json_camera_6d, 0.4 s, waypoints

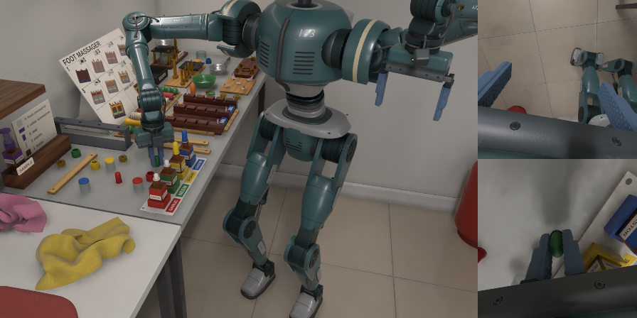R -256 8 1327, -1 84 54, 90 -23 37, 14. L 354 -110 889, -1 85 53, -82 -31 48, 110. Base. Camera 753, 1 -84 -53
{"right": {"position": [-0.256, 0.008, 1.327], "rotation": [-0.437, -0.491, 0.754, 0.899, -0.226, 0.374], "gripper": 0.014}, "left": {"position": [0.354, -0.110, 0.889], "rotation": [-0.572, 0.435, -0.696, -0.821, -0.310, 0.480], "gripper": 0.110}, "base": [0.000, 0.000, 0.000]}

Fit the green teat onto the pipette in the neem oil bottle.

{"right": {"position": [-0.245, -0.046, 1.267], "rotation": [-0.434, -0.495, 0.753, 0.901, -0.222, 0.373], "gripper": 0.013}, "left": {"position": [0.354, -0.110, 0.890], "rotation": [-0.572, 0.434, -0.696, -0.821, -0.310, 0.480], "gripper": 0.110}, "base": [0.000, 0.000, 0.000]}
